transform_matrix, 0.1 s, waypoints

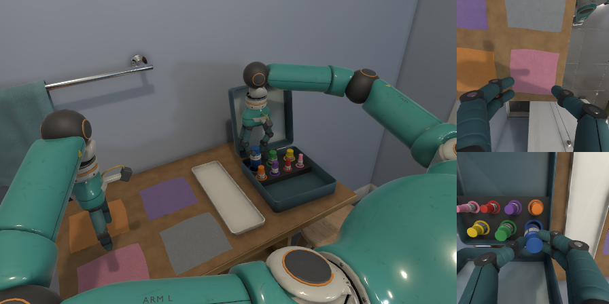R 575 -65 99, 0 0 -100, 14 99 0, 18, tips 0 -18 145, 12 16 146, -12 18 147. L 472 419 140, 0 1 -100, -99 11 0, 59, tips 0 39 145, 12 -38 147, -12 -38 146. Camera -40 427 593, 71 -45 -54, -56 -83 -5
right matrix: -0.990 0.142 0.002 0.575 0.142 0.990 -0.001 -0.065 -0.003 -0.001 -1.000 0.099; gripper: 0.018; thumb: 0.000 -0.018 0.145; index: 0.012 0.016 0.146; middle: -0.012 0.018 0.147
left matrix: -0.106 -0.994 -0.003 0.472 -0.994 0.106 0.011 0.419 -0.010 0.004 -1.000 0.140; gripper: 0.059; thumb: 0.000 0.039 0.145; index: 0.012 -0.038 0.147; middle: -0.012 -0.038 0.146

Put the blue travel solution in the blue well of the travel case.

right matrix: -0.990 0.142 -0.012 0.575 0.142 0.989 0.048 -0.065 0.019 0.046 -0.999 0.097; gripper: 0.003; thumb: 0.000 -0.006 0.141; index: 0.012 0.006 0.143; middle: -0.012 0.006 0.143
left matrix: -0.098 -0.995 -0.002 0.472 -0.995 0.098 0.007 0.418 -0.007 0.003 -1.000 0.140
